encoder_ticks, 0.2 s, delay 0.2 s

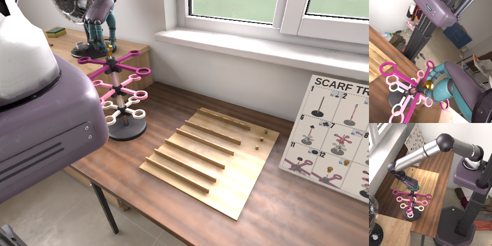R joints -56 58 -22 69 -150 -93 9, 377 347 331, -1 0 -100, -94 -34 1, 20, tips 15 29 124, 24 64 125, 7 64 125, -10 43 56, -22 41 51. Torso joints 892. Base. Camera 51 -325 563, 55 57 -61, 70 -71 -3
1412,2711,1795,2835,336,987,2154,20,15,29,124,24,64,125,7,64,125,-10,43,56,-22,41,51,892,0,0,2048

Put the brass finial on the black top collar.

1412,2718,1796,2835,338,993,2152,5,16,44,120,23,57,123,7,57,122,-10,43,55,-21,41,51,892,0,0,2048
